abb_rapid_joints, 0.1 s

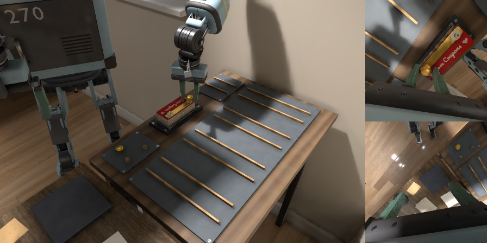R joints 98 27 -82 107 -94 96 -101, 425 -80 254, 0 0 -100, 0 100 0, 110. L joints 15 89 -45 135 54 -62 -160, 220 384 65, 0 0 -100, -58 -82 0, 34. Torso joints 487. Base. Camera 976 110 627, -73 24 -64, 32 95 -2
T_ROB_R: MoveAbsJ [98.1,26.7,-82.1,106.6,-94.3,96.3,-100.7], vmax, fine, tool0;
T_ROB_R: g_MoveTo 110.0;
T_ROB_L: MoveAbsJ [15.1,88.8,-44.7,135.5,54.1,-61.9,-159.8], vmax, fine, tool0;
T_ROB_L: g_MoveTo 34.1;
Set_torso [487.1];
Set_base [0.0,0.0,0.0];

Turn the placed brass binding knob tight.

T_ROB_L: MoveAbsJ [15.1,88.8,-44.7,135.5,54.1,-61.7,-161.6], vmax, fine, tool0;
T_ROB_L: g_MoveTo 34.6;
Set_base [0.0,0.1,0.0];
